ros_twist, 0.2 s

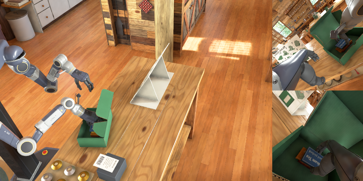R 563 63 59, 3 1 -100, 99 12 3, 51, tips 15 9 125, 23 74 125, 6 74 125, -10 43 56, -22 42 51. L 450 256 174, 13 -3 -99, -98 16 -14, 65, tips 15 -7 124, 23 -87 126, 7 -87 125, -10 -40 66, -22 -39 60. Base. Camera 1087 -815 1169, -20 72 -66, 98 19 -9

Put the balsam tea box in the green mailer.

right_twist: {linear: {x: 0.000, y: 0.000, z: 0.004}, angular: {x: 0.00, y: 0.00, z: 0.00}}
right_gripper: {position: 0.049}
right_thumb: {thumb_x: -0.006, thumb_y: -0.065, thumb_z: 0.003}
right_index: {index_x: 0.004, index_y: 0.033, index_z: 0.006}
right_middle: {middle_x: 0.001, middle_y: 0.029, middle_z: 0.007}
right_ring: {ring_x: 0.000, ring_y: 0.000, ring_z: 0.000}
right_little: {little_x: 0.000, little_y: 0.000, little_z: 0.000}
left_twist: {linear: {x: 0.062, y: -0.083, z: 0.173}, angular: {x: 0.02, y: 0.08, z: 0.15}}
left_gripper: {position: 0.056}
left_thumb: {thumb_x: 0.000, thumb_y: -0.012, thumb_z: 0.000}
left_index: {index_x: 0.000, index_y: 0.010, index_z: 0.000}
left_middle: {middle_x: 0.000, middle_y: 0.012, middle_z: 0.000}
left_ring: {ring_x: 0.000, ring_y: 0.000, ring_z: 0.000}
left_little: {little_x: 0.000, little_y: 0.000, little_z: 0.000}
cmd_vel: {linear: {x: 0.000, y: 0.000}, angular: {z: 0.00}}
